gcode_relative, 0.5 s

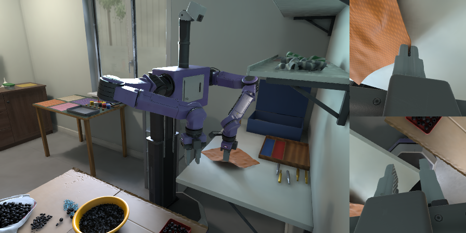R 383 -327 181, 0 1 -100, -55 -84 -1, 33. L 393 -36 74, -8 14 -99, 24 -96 -16, 2. Base. Camera 842 -967 651, -62 71 -33, 75 67 2

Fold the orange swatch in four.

T1 G91 G1 X0.3 Y-0.4 Z-0.2
T2 G91 G1 X28.4 Y-22.0 Z-10.6 A-0.6 B-0.6 C4.8 S0.0
